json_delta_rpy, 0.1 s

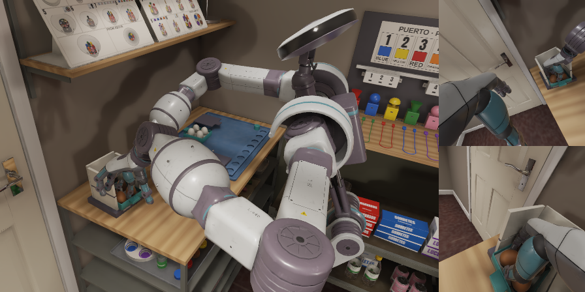R 741 183 64, -9 16 -98, 94 35 -2, 24, tips 21 27 153, 22 89 154, 8 55 93. L 547 417 304, 1 0 -100, -100 -1 -1, 119, tips 22 14 152, 30 -130 154, 6 -130 154. Base. Camera 94 1073 931, 23 -83 -51, -95 -29 5

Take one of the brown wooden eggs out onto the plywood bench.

{"right": {"position": {"x": -2.1, "y": 0.3, "z": 0.0}, "grip": 0.22}}
